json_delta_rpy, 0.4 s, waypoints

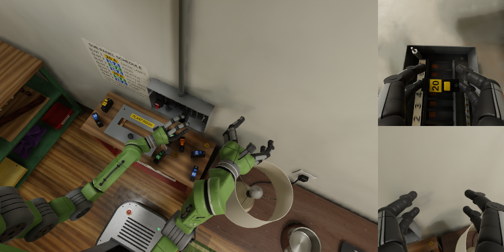R 593 -304 1379, 92 -19 -33, -23 -97 -10, 90, tips 18 -53 146, 18 53 147, -18 53 147, -18 -53 147. L 639 -55 1089, 84 -54 0, 0 0 -100, 54, tips 18 35 146, 18 -35 147, -18 -43 147, -18 42 147. Base. Camera 296 -211 1972, 36 14 -92, 45 -89 4

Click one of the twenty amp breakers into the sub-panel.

{"right": {"position": {"x": -1.3, "y": 0.1, "z": 0.6}, "rotation": {"roll": 0.0, "pitch": -0.1, "yaw": 0.0}, "thumb": {"thumb_x": 0.0, "thumb_y": 0.8, "thumb_z": 0.7}, "index": {"index_x": 0.0, "index_y": 0.5, "index_z": -0.8}, "middle": {"middle_x": 0.0, "middle_y": 0.5, "middle_z": -0.8}, "ring": {"ring_x": 0.0, "ring_y": -0.5, "ring_z": -0.8}}, "left": {"position": {"x": 27.7, "y": 0.9, "z": 1.1}, "rotation": {"roll": 0.3, "pitch": 0.7, "yaw": -0.9}, "grip": 0.44, "thumb": {"thumb_x": 0.0, "thumb_y": 0.7, "thumb_z": -0.1}, "index": {"index_x": 0.0, "index_y": -0.5, "index_z": -0.4}, "middle": {"middle_x": 0.0, "middle_y": 44.4, "middle_z": -13.0}, "ring": {"ring_x": 0.0, "ring_y": -43.5, "ring_z": -13.0}}, "base": {"forward": -0.1, "left": 0.5, "turn_left": 0.0}}
